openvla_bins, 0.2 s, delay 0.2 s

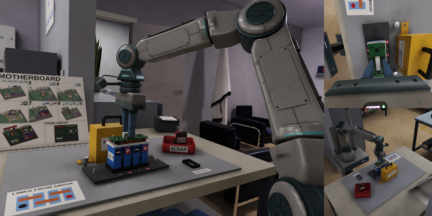R -103 73 680, -6 99 12, -59 -13 80, 25. Base. Camera 289, 6 -99 -12

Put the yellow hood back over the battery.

128 125 128 128 128 128 60 128 128 128
